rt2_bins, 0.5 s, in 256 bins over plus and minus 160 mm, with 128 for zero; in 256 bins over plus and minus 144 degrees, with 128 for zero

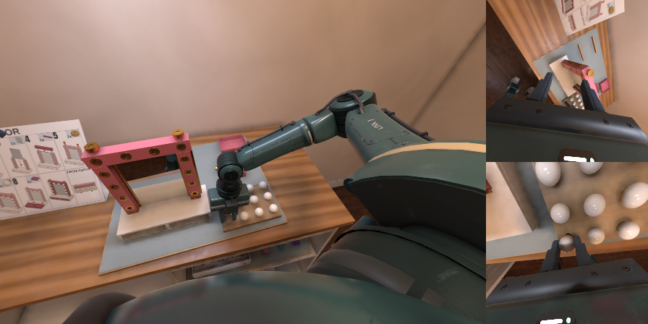R 378 -187 60, -4 11 -99, -33 -94 -9, 28. L 510 158 422, 37 -16 -92, 49 -80 34, 54. Base. Head -35 44. Camera 97 -47 604, 59 -41 -70, -57 -82 0

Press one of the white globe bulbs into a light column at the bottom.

0 157 167 168 126 106 133 254 161 51 83 119 152 144 129 128 128 128 128 128
